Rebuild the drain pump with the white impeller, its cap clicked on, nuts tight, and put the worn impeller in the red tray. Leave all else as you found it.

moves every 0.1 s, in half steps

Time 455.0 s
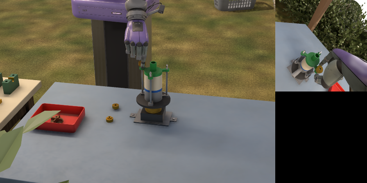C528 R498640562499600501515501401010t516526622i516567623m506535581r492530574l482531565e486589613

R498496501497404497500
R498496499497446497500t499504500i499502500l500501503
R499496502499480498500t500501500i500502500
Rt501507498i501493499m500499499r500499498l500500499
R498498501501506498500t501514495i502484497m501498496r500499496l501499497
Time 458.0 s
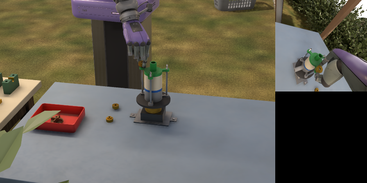C528 R498640562499600500539500408009t515529622i515568623m506536586r491531579l482533570e478589611

Rt500503500
Rt500502499i500495499r500500499
R499498502501506498500t501510497i502485498m500499497r500499496l501500498
R498498501501514498500t502517494i503477495m500498496l501499496
R499498502500540500500i503482495m500498496r501499496l502499496
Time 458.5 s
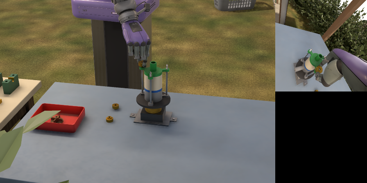C528 R498639562500600500541500409004t515531621i516565623m506535584r491531576l482531567e476589610

R499500502502578501500t502517494i502481495m501498496r501499496l502499496
R499500504502606501500t502520493i503480495m501498496r500499496l502500496
R499498502499616502500t503520492i503479494m500499496r500499496l501499496
R498498501498618501500i503478494m500499496r500499496l501499496
R498498499499618502500m500499496r500499496l500499496
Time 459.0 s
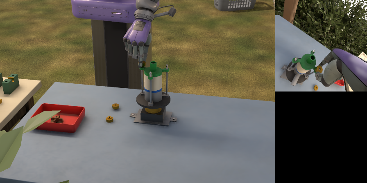C528 R498640562501600500451500413002t516532621i515565623m507533578r492529571l484530561e495589612

R498498499499620502500m500499496r500499496
R498498499501620502500m500499496r500499496
R498498501501620502500m500499496r500499496l500501499
R498498501501618502500
R498498501501594502500t502520492i503480494m500500497r500500497l500501499
